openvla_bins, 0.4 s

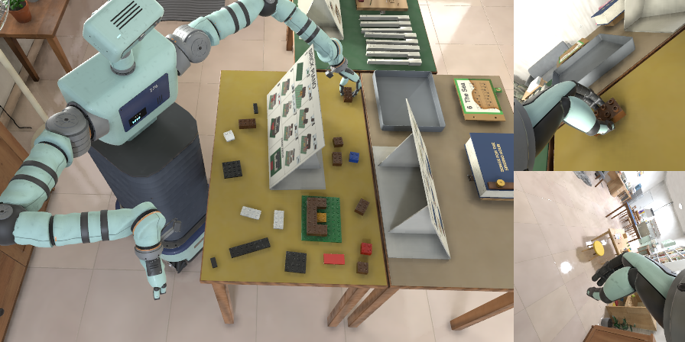R -253 293 1049, -20 56 80, 30 82 -50, 13, tips 13 27 105, 17 52 105, 3 52 105. L 357 -303 1601, -1 69 73, -100 -5 3, 28, tips 13 -18 105, 18 -59 106, 3 -59 106. Base. Camera 2014, 0 -52 -86

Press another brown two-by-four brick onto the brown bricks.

128 128 128 128 128 128 41 128 128 128 128 128 128 128 128 128 128 128 128 128 128 128 41 129 121 126 128 132 126 128 128 127 128 128 128
